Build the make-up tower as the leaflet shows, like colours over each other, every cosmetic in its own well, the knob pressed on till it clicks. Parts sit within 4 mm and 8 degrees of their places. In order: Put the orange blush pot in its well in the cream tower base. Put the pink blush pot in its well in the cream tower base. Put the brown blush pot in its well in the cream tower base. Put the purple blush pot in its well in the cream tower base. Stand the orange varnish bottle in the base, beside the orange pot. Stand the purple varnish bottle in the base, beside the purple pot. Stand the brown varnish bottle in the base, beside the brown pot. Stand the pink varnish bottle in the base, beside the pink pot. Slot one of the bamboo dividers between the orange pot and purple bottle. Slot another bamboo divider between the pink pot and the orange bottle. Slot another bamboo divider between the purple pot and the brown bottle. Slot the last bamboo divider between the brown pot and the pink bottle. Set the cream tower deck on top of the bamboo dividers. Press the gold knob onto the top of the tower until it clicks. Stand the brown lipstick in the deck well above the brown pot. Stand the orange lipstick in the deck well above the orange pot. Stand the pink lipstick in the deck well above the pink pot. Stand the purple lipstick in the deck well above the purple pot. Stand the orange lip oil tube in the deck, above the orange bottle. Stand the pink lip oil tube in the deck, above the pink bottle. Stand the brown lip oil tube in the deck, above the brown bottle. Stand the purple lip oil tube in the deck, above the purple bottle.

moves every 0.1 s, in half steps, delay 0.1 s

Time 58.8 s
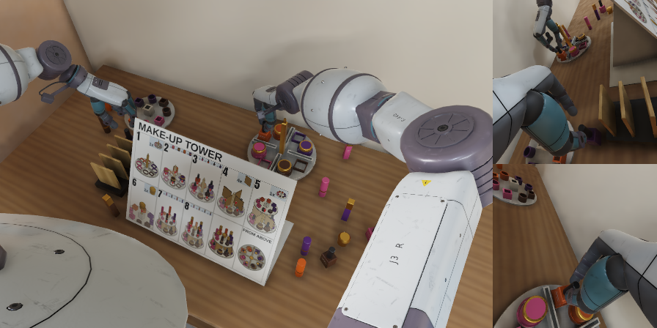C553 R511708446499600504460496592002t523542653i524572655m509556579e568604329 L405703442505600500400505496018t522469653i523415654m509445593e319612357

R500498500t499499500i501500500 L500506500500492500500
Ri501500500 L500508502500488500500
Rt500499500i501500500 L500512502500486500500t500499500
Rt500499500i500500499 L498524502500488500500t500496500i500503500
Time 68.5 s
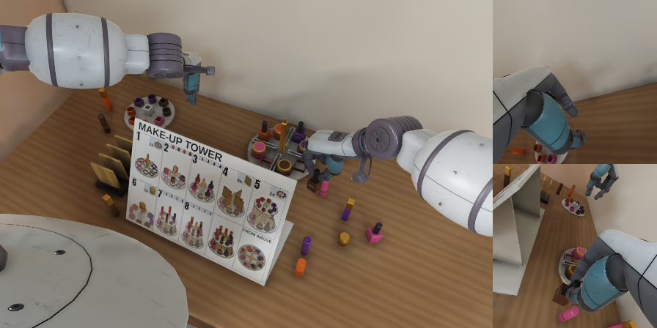C553 R540689396496600503424495565000t522545652i524575654m509555580e611606278 L452681448500600503491503400014t521466653i523418655m508446593e348596378

R486492609502476500500m500501498 L388502473496512501500e394516435
R486512605502476500500 L391498470496512501500e395520428
R489546584500480500500 L393498468498512498500e400518423
R491578555500488500500e456558564 L393502468496512499500
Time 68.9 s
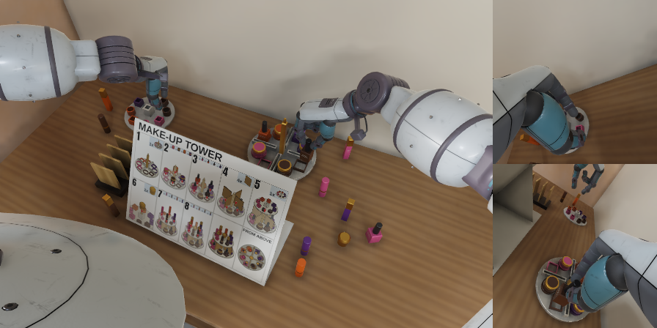C553 R537694415495600501415495552000t522545652i524575654m509556578e600616298 L429681442500600502482502402014t521466653i523418655m508446593e327600364

R498570527 L398496471496512501500
R500546508503498497500 L406492471498510500500
R501528496 L425500473498508500500
R500512498 L450498484
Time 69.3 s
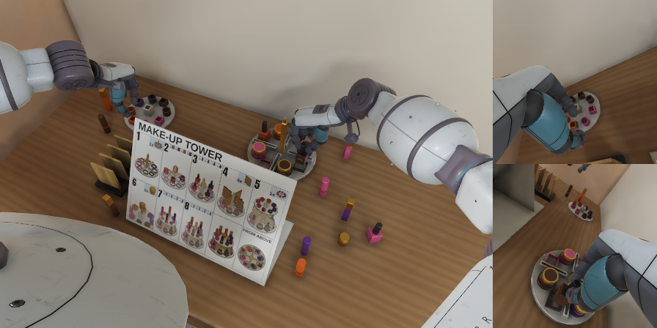C553 R537703417495600502414495550000t522545652i524575654m509556578e597622302 L413680436500600501476501403014t521466653i523418655m508446593e311605348

L474500495498502500500
hold
hold
hold
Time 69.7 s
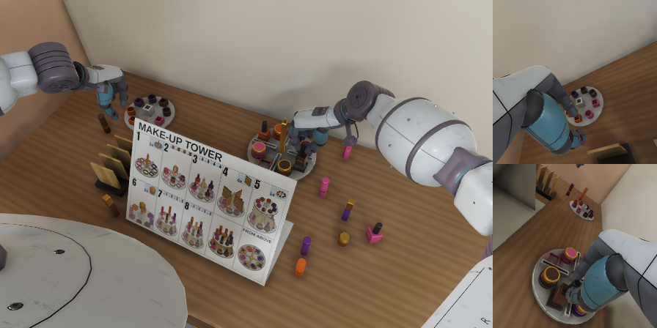C553 R537703418496600503414495550000t522545652i524575654m509556578e597622302 L410680436500600500475500403014t521466653i523418655m508446593e309607345

hold
hold
R500498500
R500498500 L500500500
hold
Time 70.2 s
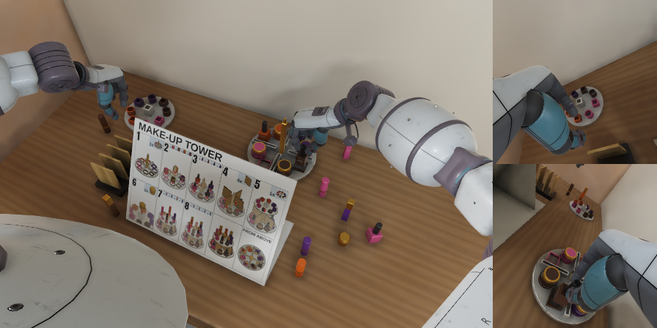C553 R537703417496600503414495550000t522545652i524575654m509556578e597622302 L410680436500600500475500403014t521466653i523418655m508446593e309607345

R500500498
hold
hold
R500500500498494502500
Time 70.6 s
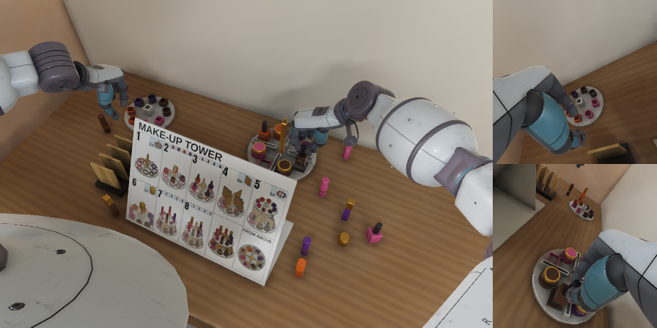C553 R537703417496600503414495550000t522545652i524575654m509556578e597622302 L410680436500600500475500403014t521466653i523418655m508446593e309607345

R500502498498490502500
R500504498498488500500 L500500500
R498504498498490500500
R498508500
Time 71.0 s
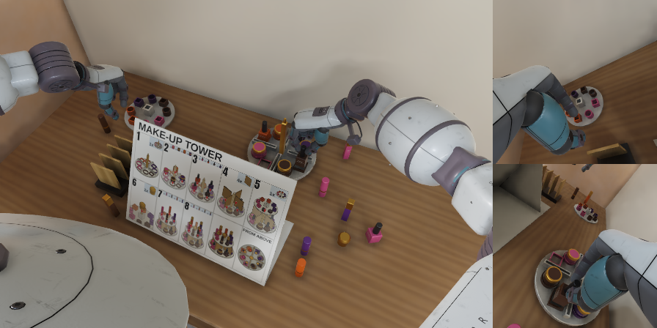C553 R537703417494600501410494544000t522545652i524575654m509556578e596624304 L410680436500600500475500403014t521466653i523418655m508446593e309607345

R502514500500498500500
R502518500
R502516500
R500514500
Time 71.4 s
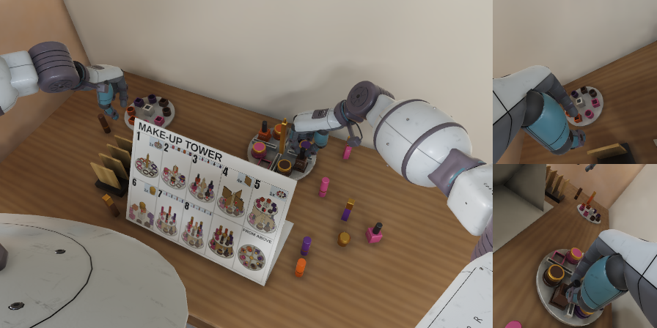C553 R537707417494600501410494543000t522545652i524575654m509556578e595627304 L410680436500600500475500403014t521466653i523418655m508446593e309607345

R500512500e498500502
hold
hold
hold
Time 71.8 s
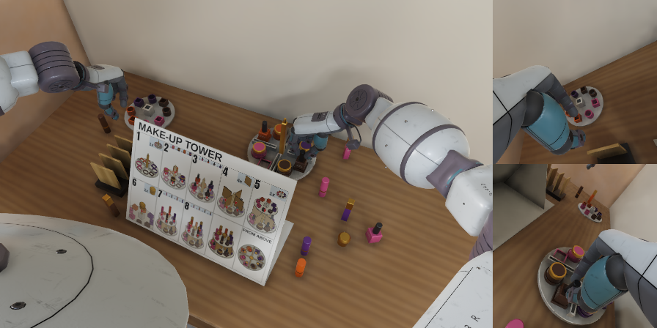C553 R537708417495600501410494543000t522545652i524575654m509556578e595627304 L409680436500600500475500403014t521466653i523418655m508446593e309607345

R500500500
hold
R500502500
Rt501514495
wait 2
Rt501507498i501492498
R500498500t501500500i500500501
Rt500499500i500501500
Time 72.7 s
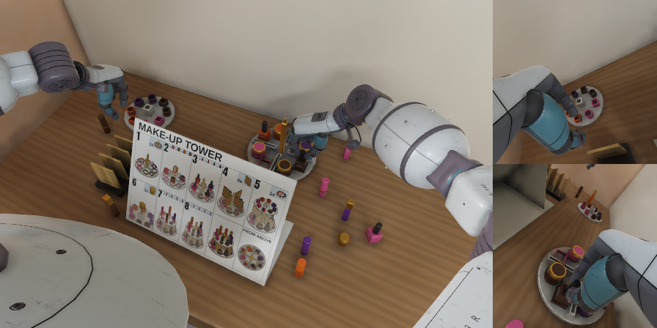C553 R537708417495600501410494543001t521544653i524576654m509556578e595627304 L409680436500600500475500403014t521466653i523418655m508446593e309607345

hold
Rt500499500i500501499
hold
Rt500496500i499504500
R500496500
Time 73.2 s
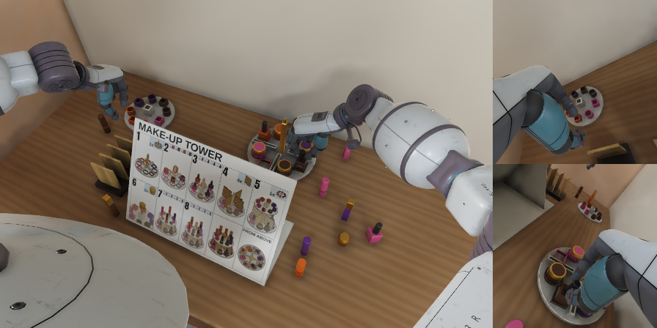C553 R537708417495600501410494543005t521542653i523578654m509556578e595627304 L410680436500600500475500403014t521466653i523418655m508446593e309607345

R502480498m500500501
R502460491500502500500t500496500m500499507
R508440472500510500500t500493500i499505500m500498509e531454465
R513434446500520500500t500493500i499504500m500499510e550440436
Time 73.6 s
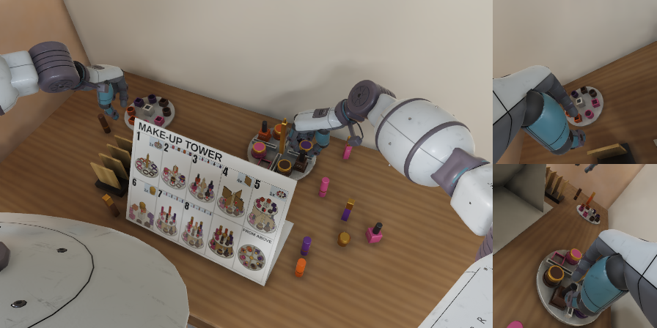C553 R538699413495600502412495547013t521535653i523584654m509554586e598622301 L409680436500600500475500403014t521466653i523418655m508446593e309607345

R519448418500528500500e561436413
R523474397498534500500m500501505
R530494391498538500500
R535502396500538500500m500500503e550452389
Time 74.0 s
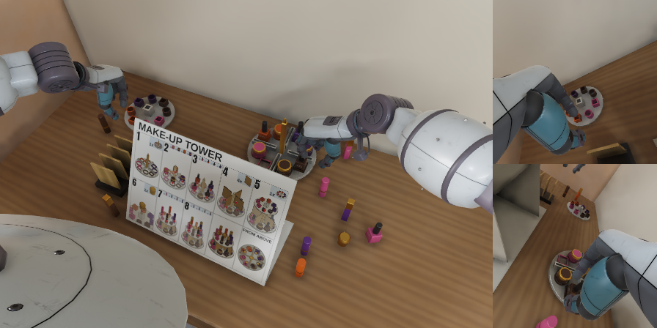C553 R543694396496600503424495565018t521532653i522586654m509554591e610610281 L410680436500600500475500403014t521466653i523418655m508446593e309607345

R543508403500538500500e541454393
R550508410498538502500e532460401
R562508417498538502500
R574510423498538500500
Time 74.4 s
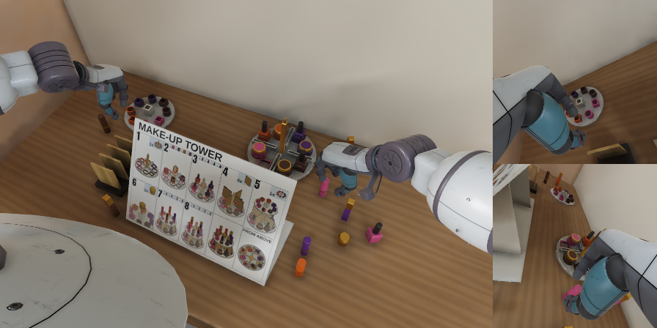C553 R555697375496600504447494585018t521532653i522586654m509554593e618602260 L409680436500600500475500403014t521466653i523418655m508446593e309607345

R583508431500538500500
R589510436500538500500
R590514444500536500500
R583516450500532498500e508530410
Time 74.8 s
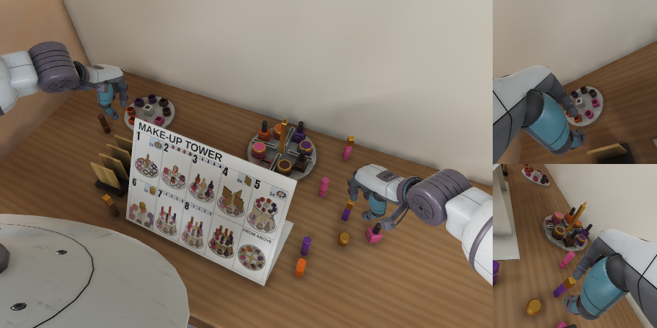C553 R573699363497600506471494596018t521532653i522586654m509554593e621604238 L410680436500600500475500403014t521466653i523418655m508446593e309607345

R560522465498524498500
R534524478500514498500
R515518493500506500500
hold
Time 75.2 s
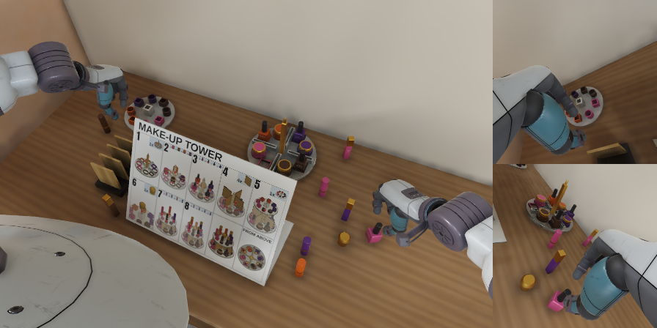C553 R580702359497600506480494598018t521532653i522586654m509554593e622608230 L409680436500600500475500403014t521466653i523418655m508446593e309607345

hold
hold
R500504500500504498500 L499514484503500497500t500499500i500502500
R500508502500510498500 L499530467509498496500t500496500i500505500
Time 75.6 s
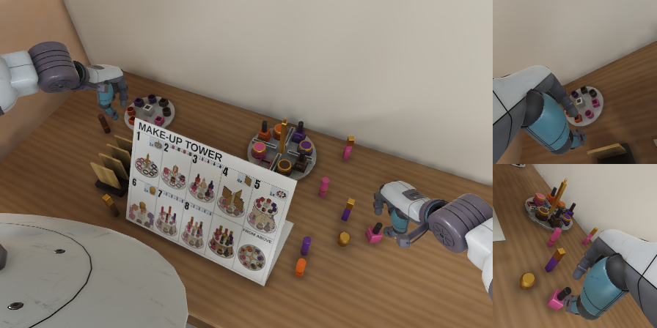C553 R580703359498600506482494598018t521532653i522586654m509554593e622608230 L410682434501600501475502403013t521466653i523418655m508446593e308607344

R498512502500512500500 L498554451513498495500i500505500
R498512502500514500500 L497564449515498495500t500496500i500505500
R498522502500512500500t500503501i500497501 L498562462509498494500t500497500
R500532502 L500548480i501504499
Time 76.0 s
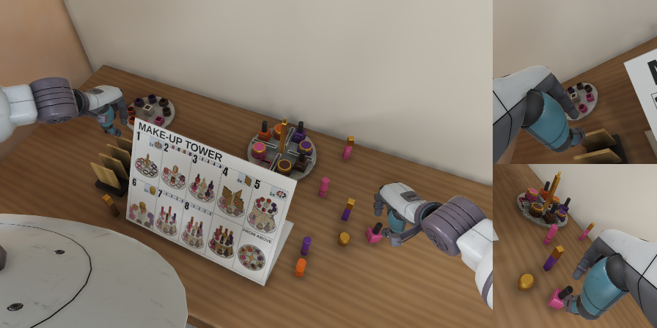C553 R579706359499600506490494599016t521533653i523585655m509554593e622611231 L409693426504599510477510403005t522461653i524424655m508446593e304612338

R502536502500502500500t500504500i500496500 L499528496t500501500i500501500
R502530502t500505500i501494500 L500512500500500500500t500501500i500501500
R498516500t500505500i501493500 Lt500495499i500505499m500500499
Rt500504500 Lt500499500i500499500m500500501
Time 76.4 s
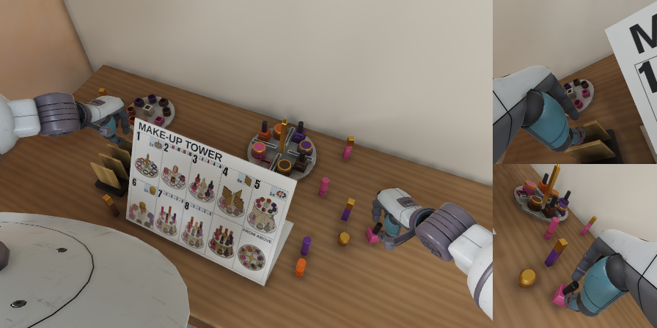C553 R580712360498600505491494599008t521538653i523579655m509554593e622613232 L409696426504599510477510403004t522461653i524426655m508446593e305612338

Rt500505500i501493500 Lt500499500
R500500500t500505500i501494500 Lm500500501
Rt500505500i501493500
Rt500503499i500495499
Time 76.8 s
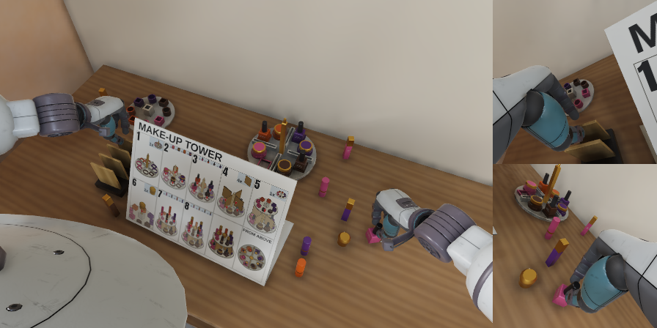C553 R579711360498600506491494599002t521541654i524573656m509554593e622613232 L409696426504599510477510403004t522460653i524424655m508446593e304612338

Rt501510497i502489496m500500497
R500500500t502516494i503483493m500499496
R500482500t502518494i503482493e500490498
R500458500t502519494i503482494m500500496e500482490
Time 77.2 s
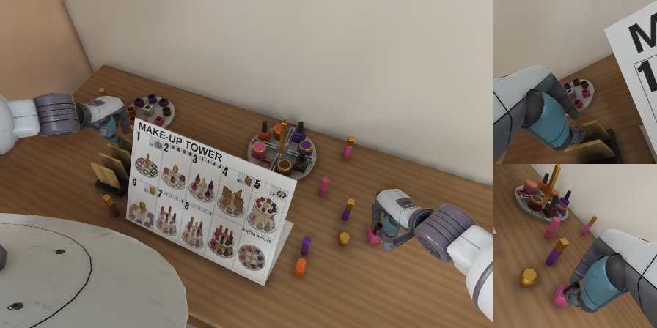C553 R579709360498600506491494599000t521542653i524572655m509553589e622613232 L409696426504599510477510403004t522460653i524424655m508446593e304612338

R498428502i503482494m500500496e499468488
R493410506500498500500m500500496
R483400516500494500500m500500496
R469402527500488500500
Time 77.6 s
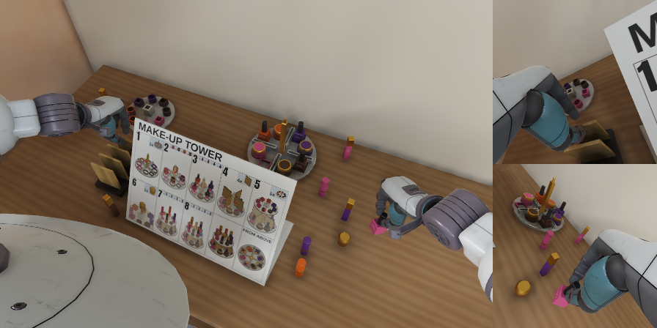C553 R577691361498600506488494599000t521542653i525572655m509554584e622607229 L409696426504599510477511403004t522460653i524424655m508446593e304613338

R450420543498480498500m500500496
R434442557498476498500e495462573
R422472568498470500500t503518494m500501497e490468596
R419494572498468500500e486480605
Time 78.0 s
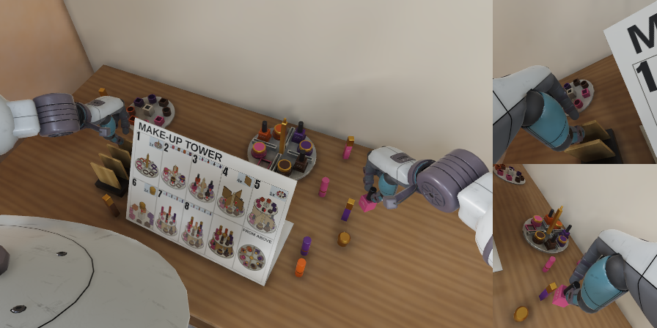C553 R564681373498600505470495595000t521542653i525572655m509554580e620600243 L409696426504599510477510403004t522460653i524424655m508446593e304613338

R417510573500468500500e481494610
R417520569500470500500m500501499e476504609
R418524568500470502500e473508604
R418524568502468502500e467514605
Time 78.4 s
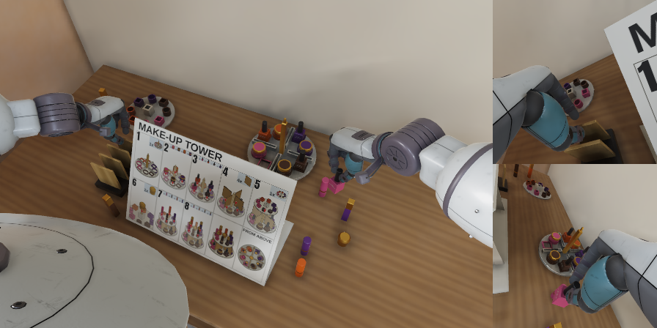C553 R549684386498600503453496588001t521543653i525572655m509555579e616599265 L409696426504599510477510403004t522460653i524424655m508446593e304612338

R418524568502468502500e463522604
R417526569500468500500
R419524570500470500500
R418528568502470502500e451544594
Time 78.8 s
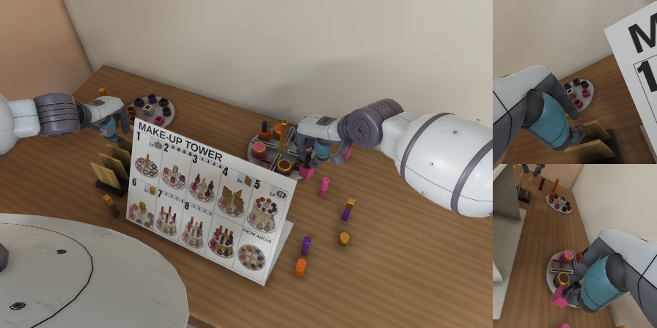C553 R532689400497600502434496575001t521543653i525572655m509556579e607605286 L409696426504599510477510403004t522460653i524424655m508446593e304612338

R420530568502470502500e447548589
R422532566502470502500e441552588
R427540561500472500500t504518494e439558580
R436542555502476500500e443554569
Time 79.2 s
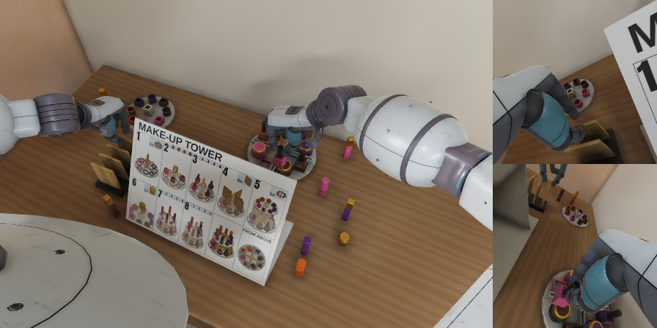C553 R516696413496600502420496559001t521543653i525572655m509556579e596616304 L409696426504599510477510403004t522460653i524424655m508446593e305612339

R457544536502484500500e459544546
R479538517e476530523
R495516507502498502500e491512508
Re498506500
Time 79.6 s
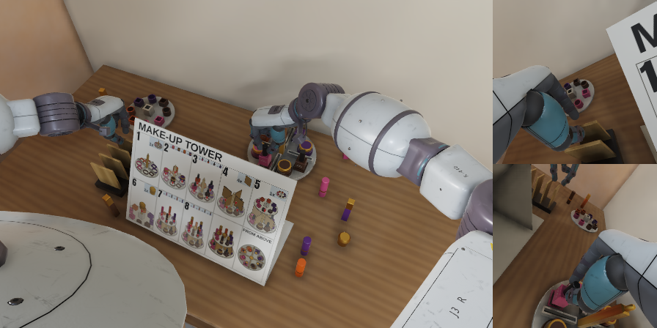C553 R510703418496600502415495553001t521543653i525572655m509556579e589622311 L409696426504599510477510403004t522460653i524424655m508446593e304612339

hold
hold
hold
hold
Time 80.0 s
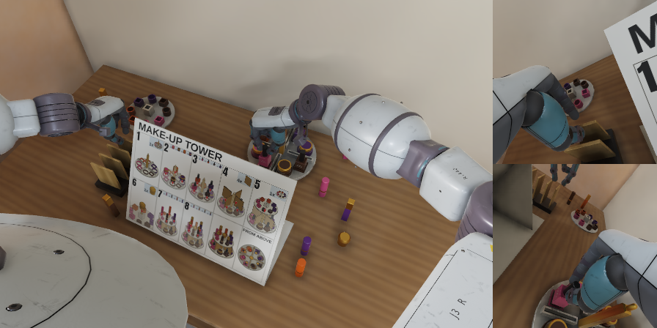C553 R510703418495600502415495553001t521543653i525572655m509556579e589623311 L409696426504599510477510403004t522460653i524424655m508446593e305612338

hold
L500500502
L500500502
hold
hold
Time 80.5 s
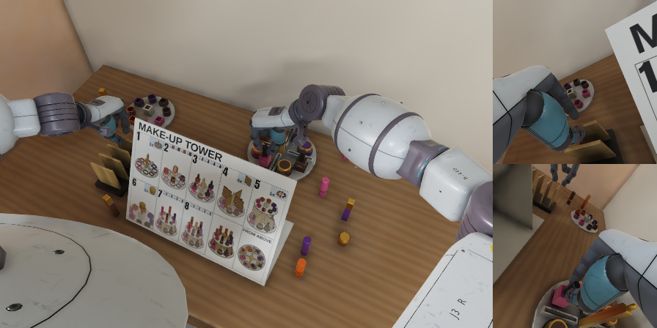C553 R510703418495600502415495553001t521543653i525572655m509556579e590623311 L409696426504599510477510403004t522460653i524424655m508446593e305612339

R500500500
R498502500502498502500t505518494
R498508502
R500516500500500502500
R500518500
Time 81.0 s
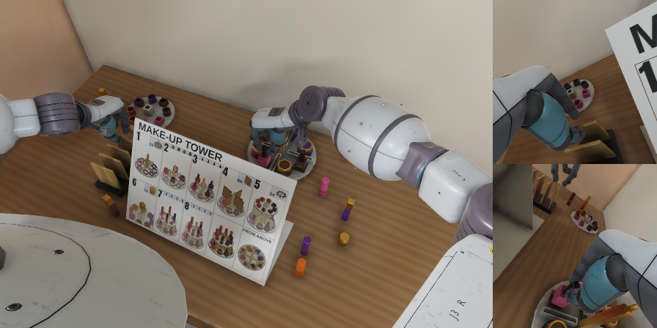C553 R510705418494600503415493552001t523543653i525572656m509556579e589624311 L409696426504599510477510403004t522460653i524424655m508446593e305612339

R500518500
R500514500
R502518498
R502518498
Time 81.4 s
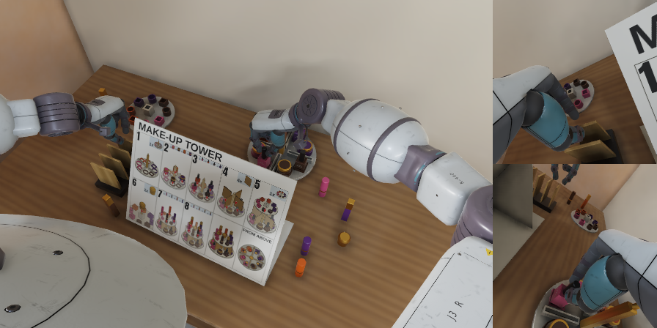C553 R510706419494600504415493552001t523543653i525572656m509556579e589626311 L409696426504599510477511403004t522460653i524424655m508446593e305612339

hold
hold
hold
R499506496
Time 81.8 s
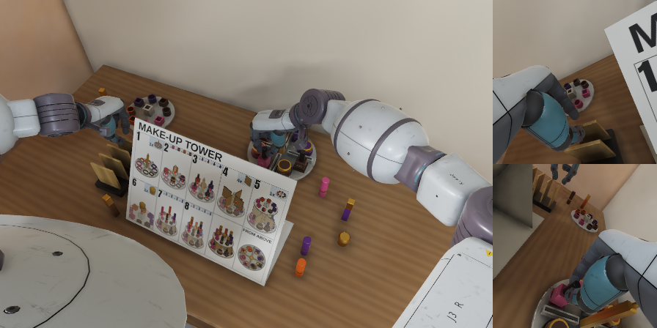C553 R510706419494600504415493552001t523543653i525572656m509556579e589626310 L409696426504599510477510403004t522460653i524424655m508446593e305612339

R499496496
R500488498
R500482500
R500484502
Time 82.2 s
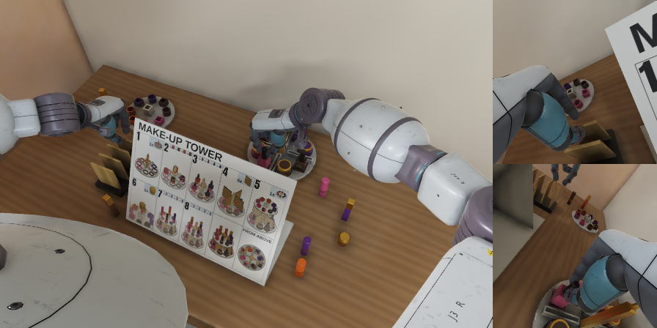C553 R510704419494600503415493552001t524543653i525572656m509556579e590625310 L409696426504599510477510403004t522460653i524424655m508446593e305612339

Rt502517495i502481493
hold
R500500500
R500500500500498500500
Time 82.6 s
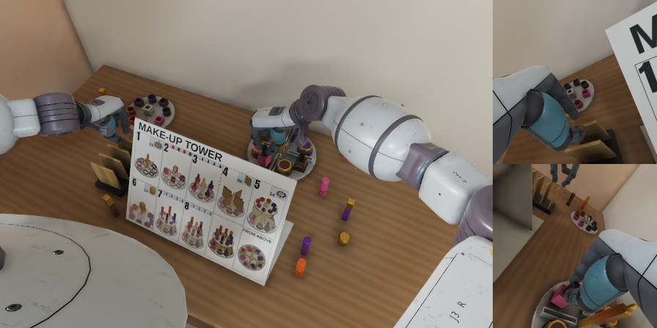C553 R510703419494600503415493552001t523542653i524572655m509555579e590625310 L409696426504599510477510403004t522460653i524424655m508446593e305612339

R500500500500494500500
R500500500502490500500e497506505
R500498500502486502500
R500498500502482502500
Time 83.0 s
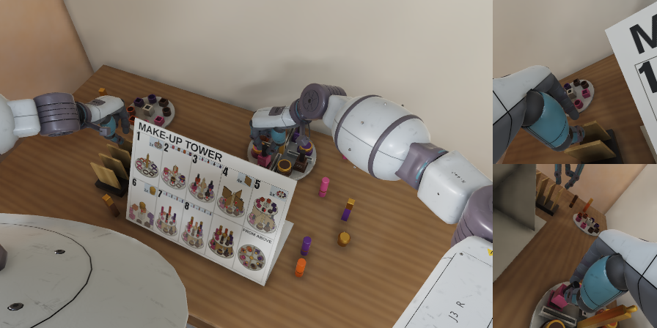C553 R510703419493600504411492545001t523542653i524572655m509555579e589626311 L409696426504599510477510403004t522460653i524424655m508446593e305613339

R500498500500484502500
R500500500500488500500t501518494
hold
R500500500500496500500
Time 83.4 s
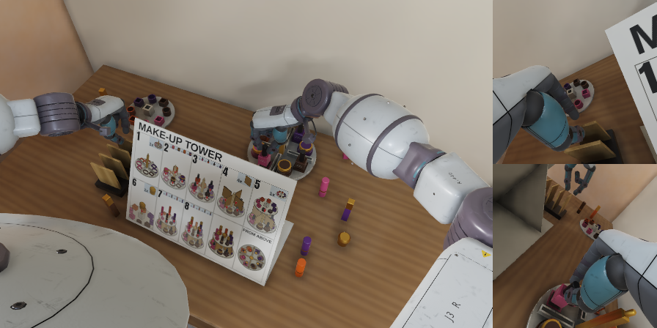C553 R510703419493600504408492539001t523542653i524572655m509555579e588629311 L409696426504599510477510403004t522460653i524424655m508446593e305612339

hold
R500500500
hold
R500502500498500498500
R500504500
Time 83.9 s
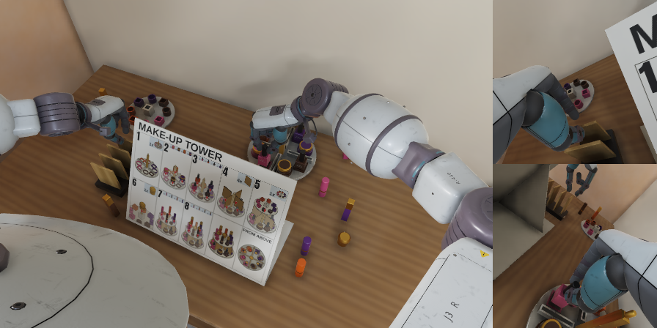C553 R510703418493600503408492538001t523542653i524572655m509555579e588629312 L409696426504599510477510403004t522460653i524424655m508446593e305612339

R500508500498498498500
R500514500e495500505
R500516500
R500516500
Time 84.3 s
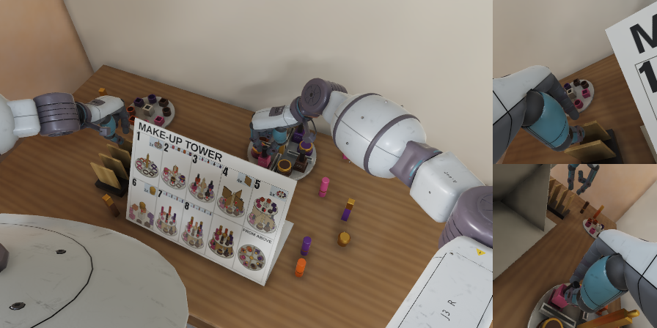C553 R510705419494600502407493537001t523542653i524572655m509555579e587629313 L409696426504599510477510403004t522460653i524424655m508446593e305612339

R500516500
R498512500t500518495
R498506500
hold
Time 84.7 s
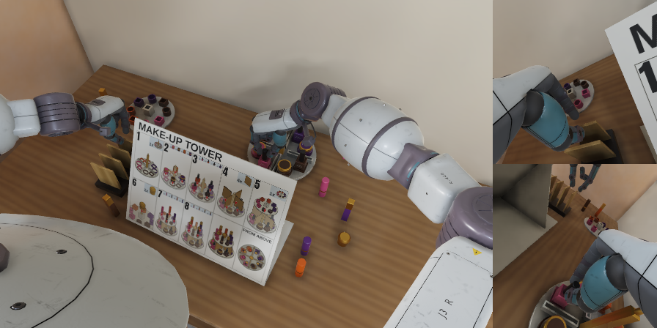C553 R510708419493600502407493537001t522542653i524572655m509555579e586631313 L409696426504599510477510403004t522460653i524424655m508446593e305612339

hold
Rt501513496i503485495 L497516505
Rt500504499i501495499 L494530509502498500500t500499500i500502500
R500500500t500499500i500501500 L495538507t500496500i501505500
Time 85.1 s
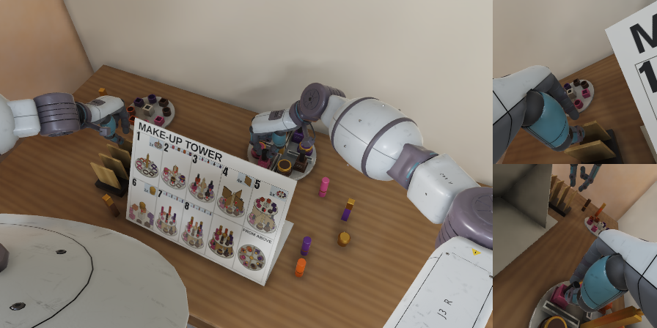C553 R510708418494600502407493537001t522542654i524572655m509555579e586631313 L409698426504599510477510403004t522460653i524424655m508446593e305613339

L498532502
Rt500499500 L500520500i501505500
Ri500501500 Lt500497500i500505500
Rt500497500i499503500 Lt500497500i500505500
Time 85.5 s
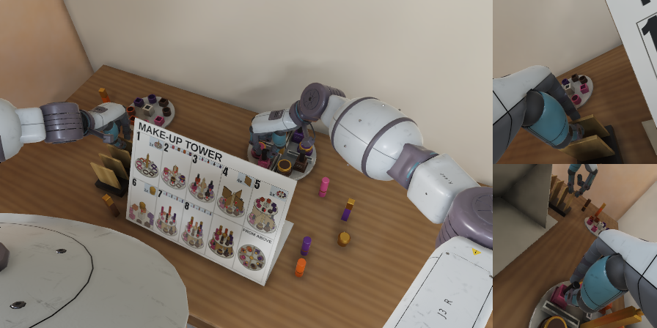C553 R510708419494600502407493537004t522540654i524574656m509555579e586631313 L408703427504599511478511403000t522456653i525430655m508446593e306613341

R502496500t500494499i499507499m500499503 L500500500i500505500
R507482494500504500500t500492499i499508499m500497505 Lt500498499i501504498m500500499
R517466484500508500500t500496499m500499508 Lt501492497i502509496m500500496
R537456461500518498500t500498500i500502500e549452453 Lt501486495i502514494
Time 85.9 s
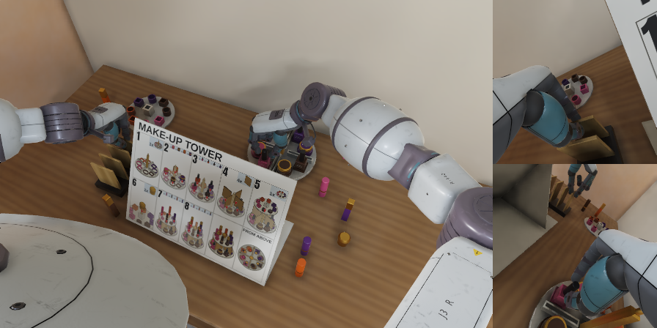C553 R510706418494600502408493539013t522534653i523581655m509553583e589629311 L408703427504599511478511403000t522455653i525433655m508446593e306613341

R558456438498528498500m500500504e567440431 L502496498i502514495m500500496
R572462425498536498500m500500503e575438410 L502482498m500500496
R577472418496538501500t500501500m500500503e571444403 L502470500t502487496m500500496
R577476418496538499500m500500503e563444403 L510460508500504500500m500500496
